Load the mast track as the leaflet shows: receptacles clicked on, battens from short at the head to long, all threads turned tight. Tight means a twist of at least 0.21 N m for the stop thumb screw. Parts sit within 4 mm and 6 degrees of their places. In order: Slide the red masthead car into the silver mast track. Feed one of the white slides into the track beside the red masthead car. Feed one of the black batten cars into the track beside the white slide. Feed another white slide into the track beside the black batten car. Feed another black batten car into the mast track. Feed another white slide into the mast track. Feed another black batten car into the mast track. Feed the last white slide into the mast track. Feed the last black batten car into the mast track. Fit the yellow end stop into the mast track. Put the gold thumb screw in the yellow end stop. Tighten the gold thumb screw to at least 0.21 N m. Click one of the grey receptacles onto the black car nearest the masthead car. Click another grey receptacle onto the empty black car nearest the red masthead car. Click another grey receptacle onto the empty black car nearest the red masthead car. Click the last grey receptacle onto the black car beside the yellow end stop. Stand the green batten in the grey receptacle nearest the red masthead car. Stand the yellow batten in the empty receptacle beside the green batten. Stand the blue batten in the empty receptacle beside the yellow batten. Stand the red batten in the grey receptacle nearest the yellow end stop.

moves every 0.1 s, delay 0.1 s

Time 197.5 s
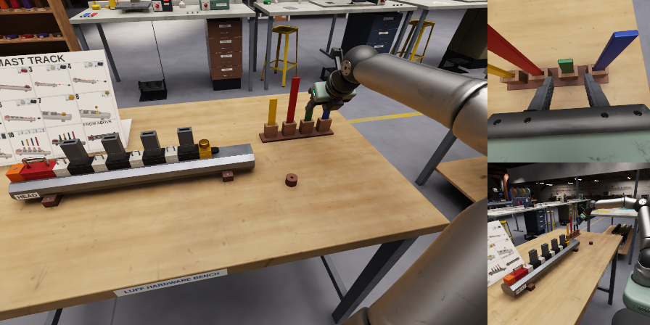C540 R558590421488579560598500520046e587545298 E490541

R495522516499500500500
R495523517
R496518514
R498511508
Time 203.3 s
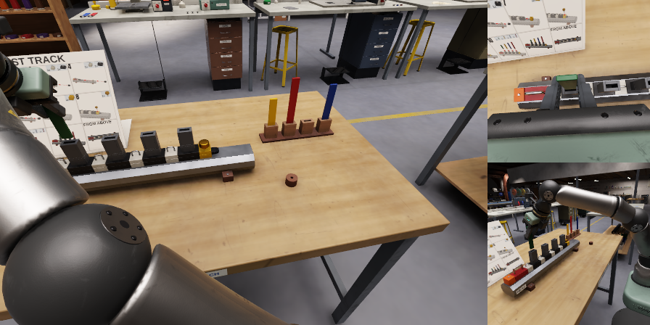C540 R399564368488579560598500519023e469548276 E490541

hold
hold
R500502500
R500504499
R500505499
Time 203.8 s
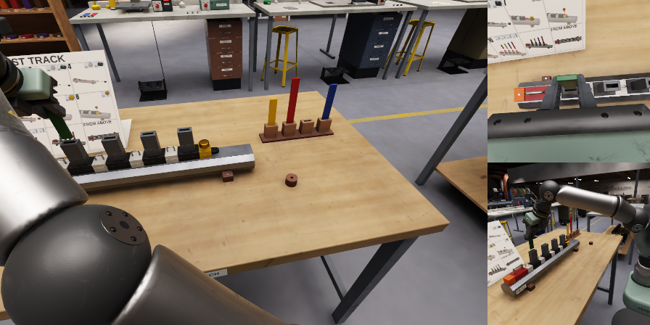C540 R399564368488579560598500519023e469548275 E490541

R501505500
R501506500
R500505500
R500505500
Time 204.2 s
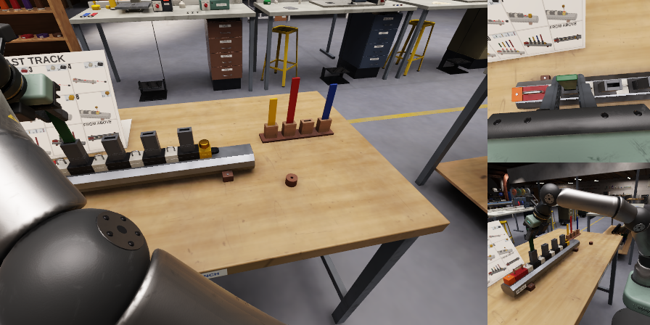C540 R399567368488579560598500519023e469547274 E490541

R500506500
R500505499
R500505500
R500506500500501500500
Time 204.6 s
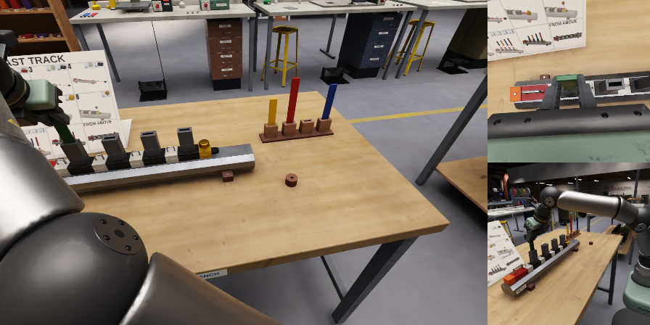C540 R399569368488579560598500519023e469547273 E490541

R500506500
R500505500
R500505500
R500505500
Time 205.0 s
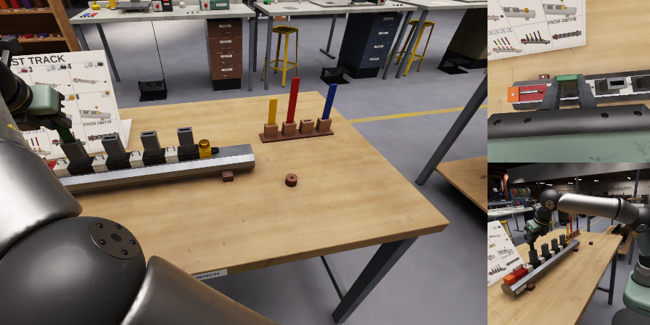C540 R399572368489579560598500519023e469547272 E490541

R500505500
R500505500
R500506500
R500506500
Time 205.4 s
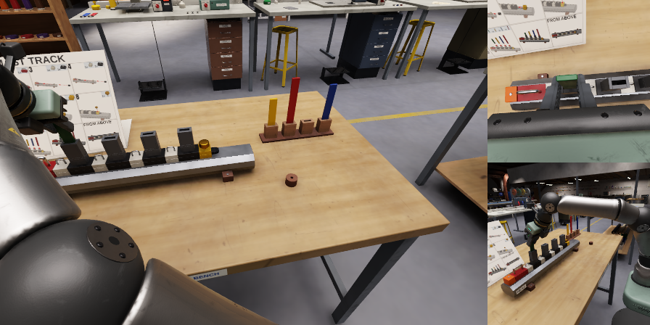C540 R399574368489579560598500519023e469547271 E490541

R500505500
R500505500
R500505500
hold
